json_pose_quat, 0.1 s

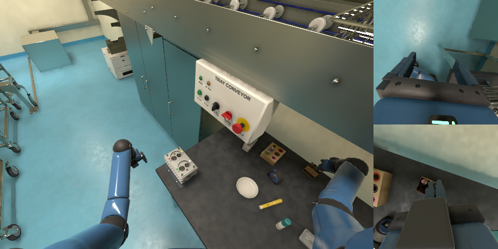R 525 -715 79, 45 -21 -87, -42 -91 0, 7. L 559 275 47, 15 -2 -99, 58 -81 11, 94. Base. Camera 110 0 859, 68 0 -73, 0 -100 0
{"right": {"position": [0.525, -0.715, 0.079], "rotation": [0.058, 0.944, -0.207, 0.251], "gripper": 0.007}, "left": {"position": [0.559, 0.275, 0.047], "rotation": [0.034, 0.949, 0.307, 0.068], "gripper": 0.094}, "base": [0.000, 0.000, 0.000]}

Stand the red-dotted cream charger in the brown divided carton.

{"right": {"position": [0.525, -0.714, 0.080], "rotation": [0.056, 0.945, -0.202, 0.252], "gripper": 0.017}}
